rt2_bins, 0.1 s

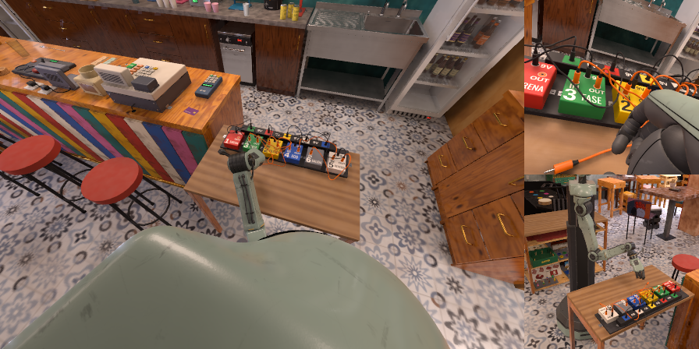R 456 410 70, 1 27 -96, 100 -1 1, 13, tips 22 34 129, 23 80 131, 8 52 89, -13 49 80. Base. Head 38 57. Camera 86 43 772, 44 34 -84, 61 -79 0

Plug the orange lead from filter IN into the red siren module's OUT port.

0 124 128 127 136 127 118 226 128 128 128 128 128 128 128 128 128 128 128 128 128 128 128 128 128
